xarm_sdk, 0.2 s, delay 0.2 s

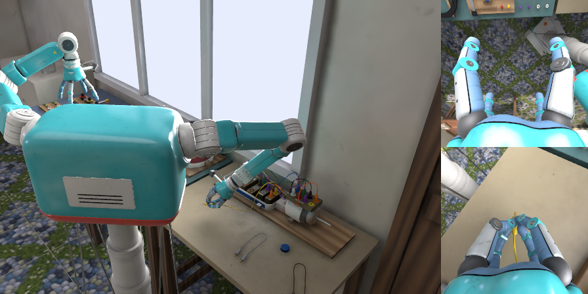R 285 -272 71, 0 69 -72, 57 -60 -57, 2, tips 0 -2 121, 6 0 123, 0 14 120, -12 0 121. L 406 259 474, 1 0 -100, 0 -100 0, 126, tips 0 73 123, 73 0 123, 0 -73 123, -73 0 123. Base. Camera -930 -368 1046, 86 4 -50, 5 -100 2
right.set_servo_cartesian([285.0, -272.4, 71.0, -141.8, -23.0, 26.4])
right.set_gripper_position(14)
right.move_thumb(0.0, -1.6, 120.8)
right.move_index(6.1, 0.0, 122.7)
right.move_middle(0.0, 13.9, 120.4)
right.move_ring(-12.3, 0.0, 120.6)
left.set_servo_cartesian([406.2, 259.1, 474.4, 180.0, -0.3, 0.0])
left.set_gripper_position(850)
left.move_thumb(0.0, 72.7, 123.1)
left.move_index(72.8, 0.0, 123.1)
left.move_middle(0.0, -72.8, 123.1)
left.move_ring(-72.8, 0.0, 123.1)
base.move(0.0, 0.0, 0.0)

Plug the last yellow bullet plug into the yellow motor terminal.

right.set_servo_cartesian([277.4, -329.3, 125.4, -140.5, -5.6, -2.6])
right.set_gripper_position(0)
right.move_thumb(0.0, 18.4, 104.8)
right.move_index(-26.0, 0.0, 93.7)
right.move_middle(0.0, -14.2, 100.4)
right.move_ring(14.8, 0.0, 99.6)
left.set_servo_cartesian([406.4, 259.2, 474.0, 180.0, -0.3, 0.0])
